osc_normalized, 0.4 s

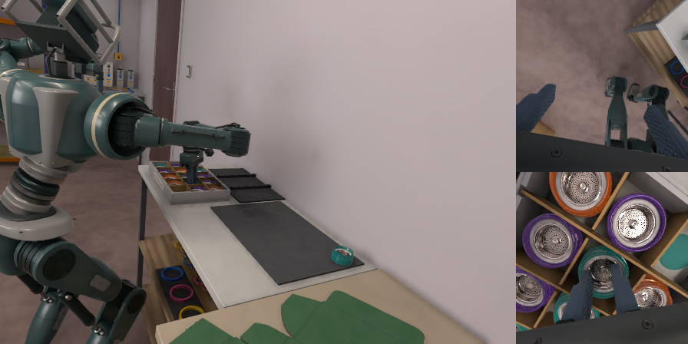R 422 -197 39, 2 -10 -99, -98 -18 0, 23. L 358 302 301, 0 0 -100, 0 -100 0, 110. Base. Camera -597 -900 499, 88 37 -30, 43 -89 15

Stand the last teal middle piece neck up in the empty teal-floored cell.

[-0.020, -0.107, 0.250, -0.009, 0.001, 0.005, 0.73, 0.000, 0.000, 0.000, 0.000, 0.000, 0.000, -1.00, 0.000, 0.000, 0.000]
